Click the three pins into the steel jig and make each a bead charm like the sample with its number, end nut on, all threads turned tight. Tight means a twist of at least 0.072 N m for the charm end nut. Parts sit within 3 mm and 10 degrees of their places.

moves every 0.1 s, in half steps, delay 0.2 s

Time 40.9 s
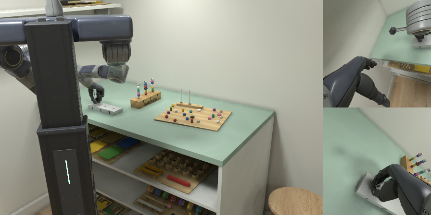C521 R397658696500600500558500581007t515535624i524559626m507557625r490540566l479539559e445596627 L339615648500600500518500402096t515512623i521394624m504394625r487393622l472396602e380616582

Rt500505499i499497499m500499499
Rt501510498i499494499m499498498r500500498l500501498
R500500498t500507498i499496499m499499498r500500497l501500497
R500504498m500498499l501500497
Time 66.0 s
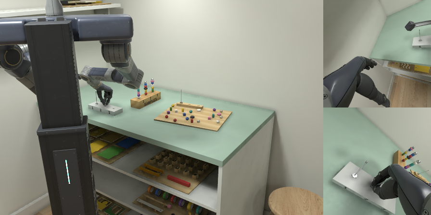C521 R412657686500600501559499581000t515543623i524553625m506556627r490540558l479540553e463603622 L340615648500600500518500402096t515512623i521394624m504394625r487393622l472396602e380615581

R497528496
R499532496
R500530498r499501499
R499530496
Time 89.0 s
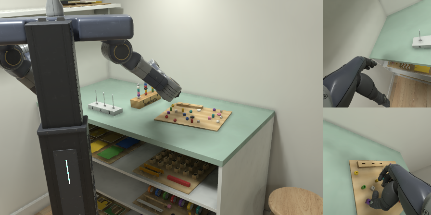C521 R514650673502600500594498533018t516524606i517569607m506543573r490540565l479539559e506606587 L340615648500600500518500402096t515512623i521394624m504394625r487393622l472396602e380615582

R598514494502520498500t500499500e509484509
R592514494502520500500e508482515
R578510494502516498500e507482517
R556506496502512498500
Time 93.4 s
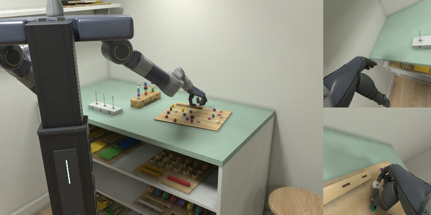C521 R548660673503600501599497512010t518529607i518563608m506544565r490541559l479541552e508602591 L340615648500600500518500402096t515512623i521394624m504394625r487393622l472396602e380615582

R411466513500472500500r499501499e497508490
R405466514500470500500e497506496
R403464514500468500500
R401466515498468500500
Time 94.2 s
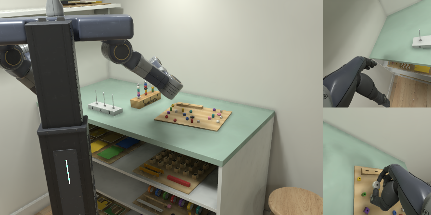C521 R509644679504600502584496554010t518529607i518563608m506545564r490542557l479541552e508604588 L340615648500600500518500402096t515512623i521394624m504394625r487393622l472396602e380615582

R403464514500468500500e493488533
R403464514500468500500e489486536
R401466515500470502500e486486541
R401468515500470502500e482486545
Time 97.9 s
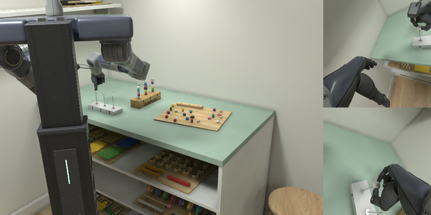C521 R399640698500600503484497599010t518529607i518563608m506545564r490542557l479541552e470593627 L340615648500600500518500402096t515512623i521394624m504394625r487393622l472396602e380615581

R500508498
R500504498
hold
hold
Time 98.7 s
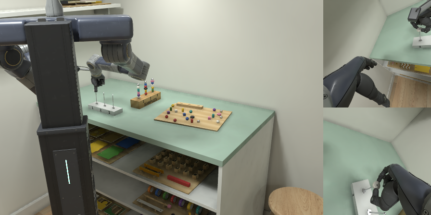C521 R399643698500600503484497599010t518529607i518563608m506545564r490542557l479541552e470594627 L340615648500600500518500402096t515512623i521394624m504394625r487393622l472396602e380616582

R500562498
R500558498e488516490
R500546498i500497499e491508495
R500524498t500501500i500499500
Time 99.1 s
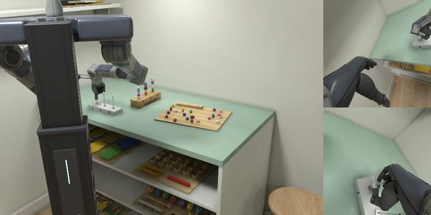C521 R398656697500600503484497599010t518529607i518563608m506545564r490542557l479541552e468598624 L340615648500600500518500402096t515512623i521394624m504394625r487393622l472396602e380616582

Rt500499500i500501500
Rt500497500i500502499
Rt500496500i500503499
Rt500495500i500504500
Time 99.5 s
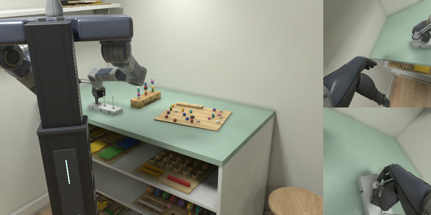C521 R398661697500600503484497599011t518529607i518565609m506545564r490542557l479541552e467600624 L340615648500600500518500402096t515512623i521394624m504394625r487393622l472396602e380616582

Rt499496500i499505500m500499504r500499504l500499502
Rm500499507l501497503
Rt499500500m500499507l501497504
Rm500500506r500500502l501498503
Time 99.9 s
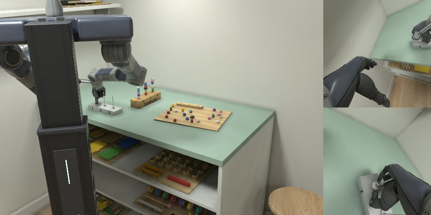C521 R398661697500600503484497599019t517523607i517570608m506544566r490541559l478541553e467600624 L340615648500600500518500402096t515512623i521394624m504394625r487393622l472396602e380616582

Rr500500502l500500502
Rr500500502l500500502
Rm500500501r500500502
Rr500500502l500500502
Rr500500502
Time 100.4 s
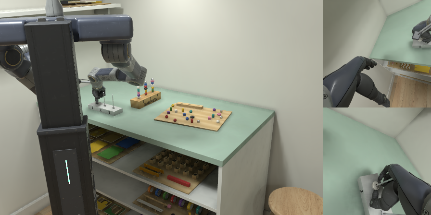C521 R398661697500600503484497599019t516523607i517571608m506544574r490541564l479538558e467600624 L340615648500600500518500402096t515512623i521394624m504394625r487393622l472396602e380616582

R500496498
R500478498r500499501l501501501
R500454498
R500428498
R502412498t501503500i501497500
R510420497t500502499i500497499m500500499r500500499l500500499e518470513
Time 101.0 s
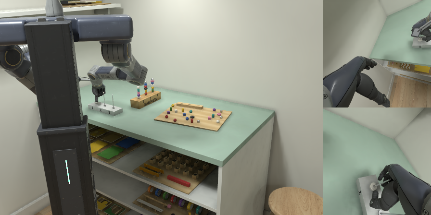C521 R398656697500600503484497599019t516523607i517571608m506544574r490540566l479539560e468598624 L340615648500600500518500402096t515512623i521394624m504394625r487393622l472396602e380616582

R521436495500502500500t500502500i500497500m500500501r500501500e524474509
R539454492500506500500t500501499i500498499m500500499e532486497
R559468489500508500500t500501500i500499500m500500501r500500501e544498485
R581476486500510500500i500498500m500500499r500499500e557504475
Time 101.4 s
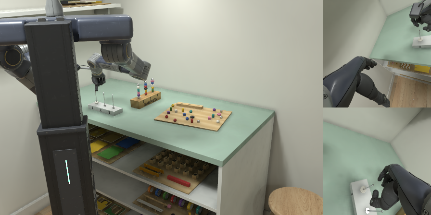C521 R400641697500600504484496599016t517525606i517568607m506544574r490540566l479539559e473593627 L340615648500600500518500402096t515512623i521394624m504394625r487393622l472396602e380615582

R597482484500510500500i500500501m500500501l500500501e566508466
R603482483500510500500e565508460
R602482481498512498500i500501500e562506456
R603484483498512498500r500501500e558504455
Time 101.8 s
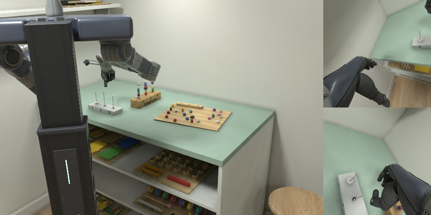C521 R418633694499600504492496600013t517527606i517567608m506543574r490540566l479539559e485594621 L340615648500600500518500402096t515512623i521394624m504394625r487393622l472396602e380615582

R603486483500512500500e555504451
R603488483500512500500e551502448
R603492483500510498500e545502447
R603496483500510500500e540504445
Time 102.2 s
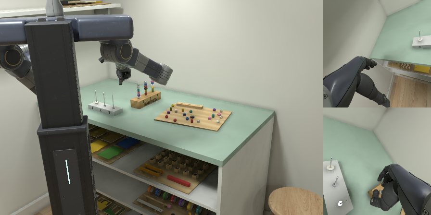C521 R441630691500600504501496600014t517527606i517568608m506543575r490540566l478539560e499595610 L340615648500600500518500402096t515512623i521394624m504394625r487393622l472396602e380615582

R603502483500512500500e534506446
R603508483500512500500e530506445
R601514483500512500500e524506446
R601518483500512498500e519506449
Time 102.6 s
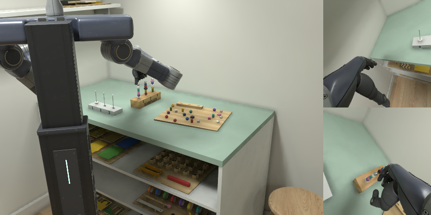C521 R465630688500600504510496599014t517527606i517568608m506543575r490540566l478539560e509596597 L340615648500600500518500402096t515512623i521394624m504394625r487393622l472396602e380615581

R601522483500512498500e515506451
R598524481500512500500e514506456
R598524481500512500500e510504460
R601524483500512500500e509502464
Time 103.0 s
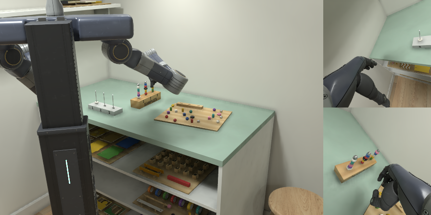C521 R488634684501600504519496598014t517527606i517568608m506543575r490540566l478539560e513598585 L340615648500600500518500402096t515512623i521394624m504394625r487393622l472396602e380615581

R601524483500512500500e508500471
R601522483500512498500e507498477
R601522483500512498500e505498481
R599524483502512500500e504496487
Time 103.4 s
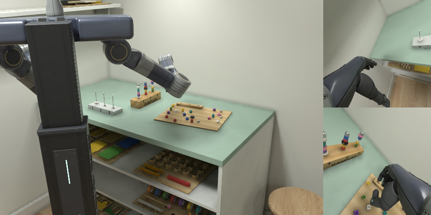C521 R510640681500600503528497596014t517527606i517568608m506543575r490540566l478539560e516598576 L340615648500600500518500402096t515512623i521394624m504394625r487393622l472396602e380615582

R599524483502512500500
R601522483500512500500
R601524483500510500500
R599524483502510498500
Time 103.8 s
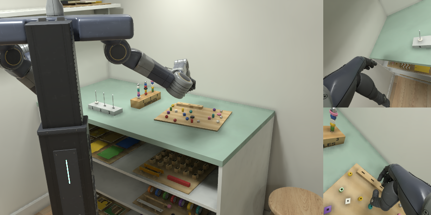C521 R533646678501600503536497593014t517527606i517568608m506543575r490540566l478539560e517598573 L340615648500600500518500402096t515512623i521394624m504394625r487393622l472396602e380615582

R597522484502512498500e507486517
R595520484500512498500e506482529
R586518483500510498500e503484534
R565514486502508500500e500488530
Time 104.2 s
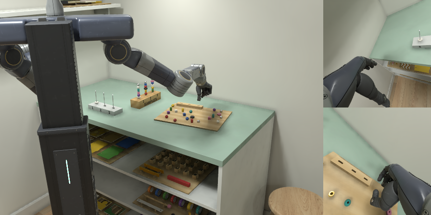C521 R556652674501600503544497590014t517527606i517568608m506543575r490540566l478539560e518595575 L340615648500600500518500402096t515512623i521394624m504394625r487393622l472396602e380615582

R543510492502506500500
R519502495
R503500495
hold
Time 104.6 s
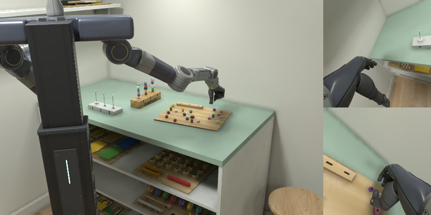C521 R571655672501600503549497587014t517527606i517568608m506543575r490540566l478539560e518593582 L340615648500600500518500402096t515512623i521394624m504394625r487393622l472396602e380615582

R498498498
R498500498
R500512498
R500528498500502498500
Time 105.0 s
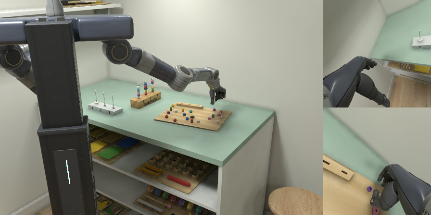C521 R572656672502600503550496587014t517527606i517568608m506543575r490540566l478539560e518593582 L340615648500600500518500402096t515512623i521394624m504394625r487393622l472396602e380615582

R498540498
R498544498
R498538498500500500500
R500526498
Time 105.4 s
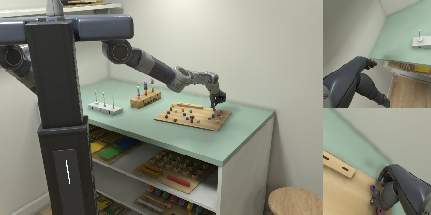C521 R572663672502600503550496586014t517527606i517568608m506543575r490540566l478539560e516594584 L340615648500600500518500402096t515512623i521394624m504394625r487393622l472396602e380615582

R499512496
hold
R497496496
Rt501504500i500496500
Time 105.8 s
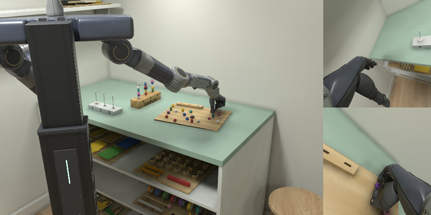C521 R573669672502600503550496586014t517527606i517568608m506543575r490540566l478539560e514596588 L340615648500600500518500402096t515512623i521394624m504394625r487393622l472396602e380615582

Rt501505500i501495500
Ri501495500
Ri500495500
Rt500501500i500495500
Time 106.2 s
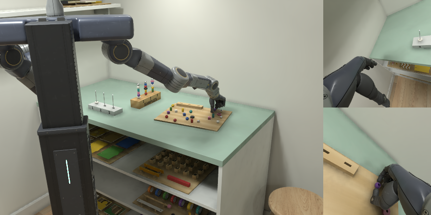C521 R573668672502600503550496586008t517530606i518564608m506543575r490540566l478539560e514596588 L340615648500600500518500402096t515512623i521394624m504394625r487393622l472396602e380615582

Rt500497500i500499500
Rt500500499i500498499m500500498r500500499l500500498
Rt500502498i500498498m500500497r500500497l501500497
Rt501504498i501496498m500500497
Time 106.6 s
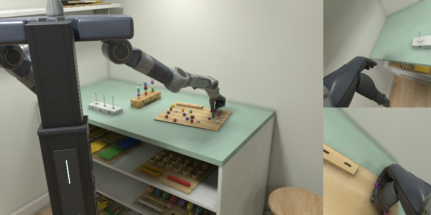C521 R573668672502600503550496586008t517530607i518561608m506543575r490540566l478539560e514596588 L340615648500600500518500402096t515512623i521394624m504394625r487393622l472396602e380615582

Rm500500497r500500497l501501497
Rt500503500i501496499m500500497r500500497
Rm500500497l500500498
Rm500500497r500500497l500500498
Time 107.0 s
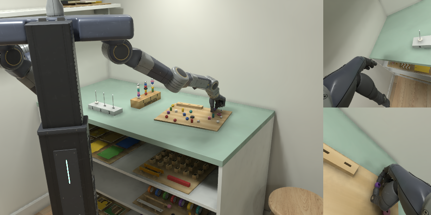C521 R573668672502600503550496586005t518532605i518560607m506544571r490540562l479540556e514596588 L340615648500600500518500402096t515512623i521394624m504394625r487393622l472396602e380615582

Rm500500497l500500498
hold
Rm500501498r500501498l500501498
R495496497
hold
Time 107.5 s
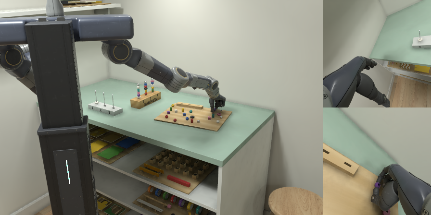C521 R573668672502600503550496586005t518532607i519560608m506544566r490540559l479540554e514596588 L340615648500600500518500402096t515512623i521394624m504394625r487393622l472396602e380615582

Rt500502498m500500499r499501499
hold
hold
R496476499
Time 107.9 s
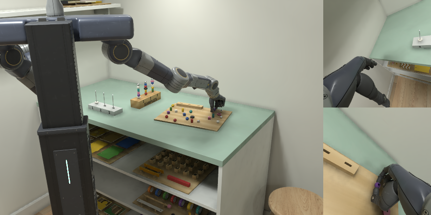C521 R572668672502600503550496586005t518532607i519560608m506545565r490541557l478541552e514596588 L340615648500600500518500402096t515512623i521394624m504394625r487393622l472396602e380615582

R494456499
R482446501500498500500
R466448501500494500500e515490467
R446458504500492500500e513496466
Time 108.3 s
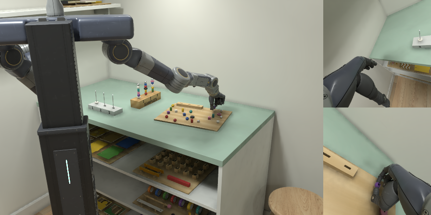C521 R572664672502600503550496586005t518532606i518560608m506544565r490542557l478541552e515595585 L340615648500600500518500402096t515512623i521394624m504394625r487393622l472396602e380615582

R427466509500492500500e506504471
R411472513500490502500e498510476
R403470514500488502500e497510482
R399472513500488500500e496510488
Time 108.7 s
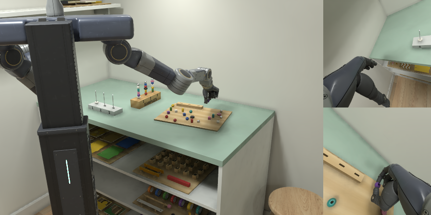C521 R561655674503600503546496589005t518532606i518560608m506544565r490542557l478541552e518595577 L340615648500600500518500402096t515512623i521394624m504394625r487393622l472396602e380615582

R401470513500490500500e497508494
R401470515498488502500e496506503
R401472515498488502500e495504509
R399472515500488500500e496502513
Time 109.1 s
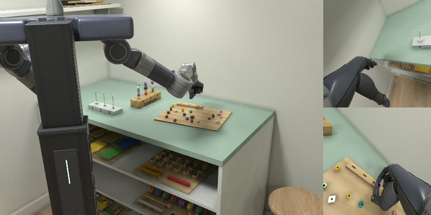C521 R539648677502600504538496592005t518532606i518560608m506544565r490542557l478541552e517597573 L340615648500600500518500402096t515512623i521394624m504394625r487393622l472396602e380615582

R399472513500488500500e497500519
R401470513500488500500
R401470513500488500500
R401470513500488502500
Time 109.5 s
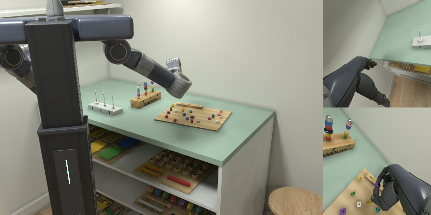C521 R520643680502600503531496595005t518532606i518560608m506544565r490542557l478541552e516598575 L340615648500600500518500402096t515512623i521394624m504394625r487393622l472396602e380615582

R401470515500488502500e494492541
R401472515500490500500e493488548
R401472513498490500500e487490550
R401472513500488500500e484490553
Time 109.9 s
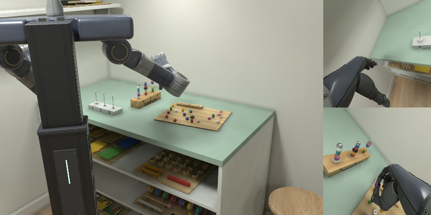C521 R495636684501600504521496598005t518532606i518560608m506544565r490542557l478541552e514598582 L340615648500600500518500402096t515512623i521394624m504394625r487393622l472396602e380615582

R401474515500488500500e480490556
R399480513500488500500e475490560
R397486513500488500500e470492559
R397492513500488500500e462494558
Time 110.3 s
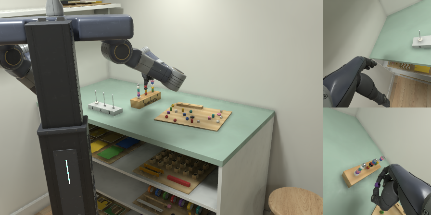C521 R473631687501600503512497599005t518532606i518560608m506544565r490542557l478541552e511596594 L340615648500600500518500402096t515512623i521394624m504394625r487393622l472396602e380615581

R399498515500490502500e458494557
R399506513500490500500e454496555
R399512513502488500500e449498552
R399516513502488500500e445498549
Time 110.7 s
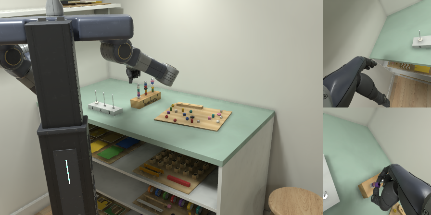C521 R450629691500600503504497600005t518532606i518560608m506544565r490542557l478541552e503594607 L340615648500600500518500402096t515512623i521394624m504394625r487393622l472396602e380615581

R399520513500488500500e440498547
R401522513500488502500e438498544
R401520513502490502500e435496540
R407518512502490500500
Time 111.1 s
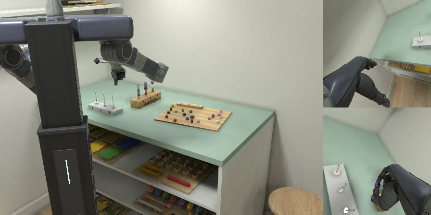C521 R428633695501600503495497600005t518532606i518560608m506544565r490542557l478541552e491593618 L340615648500600500518500402096t515512623i521394624m504394625r487393622l472396602e380616582

R415516511500490500500
R434512508500492500500
R456506504502494502500
R478500501
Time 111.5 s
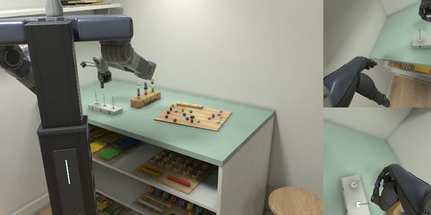C521 R407638698500600503487497599005t518532606i518560608m506544565r490542557l478541552e476593626 L340615648500600500518500402096t515512623i521394624m504394625r487393622l472396602e380616582

hold
hold
hold
hold
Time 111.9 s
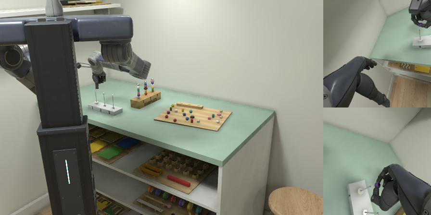C521 R401638699500600503484496599005t518532606i518560608m506544565r490542557l478541552e472592627 L340615648500600500518500402096t515512623i521394624m504394625r487393622l472396602e380616582

hold
R502500498
Rt500501500i500495497
R502500498
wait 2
